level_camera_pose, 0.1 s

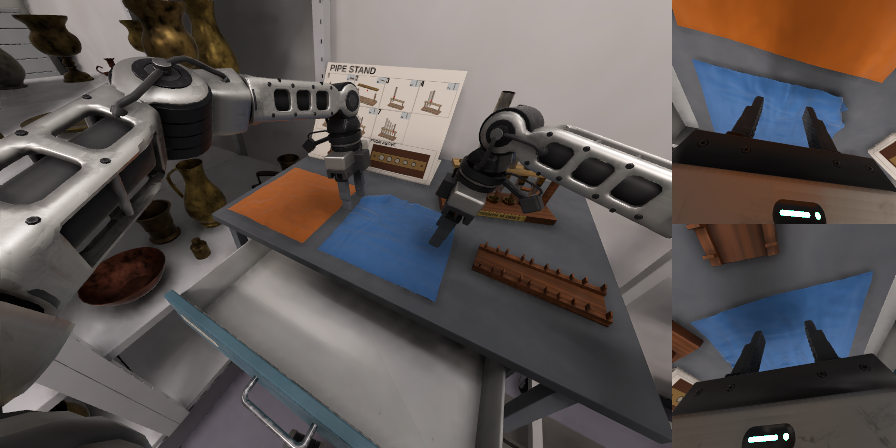R 211 317 356, -17 98 9, -51 -1 -86, 56. L 43 313 471, 17 98 -11, 51 1 86, 56. Base. Camera 1193, 0 64 77, 100 0 0
R553579339483598509449499414056 L511578368517598489551501586056 B500500500

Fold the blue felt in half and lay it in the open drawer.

R557578341483598510449500414056 L511579368
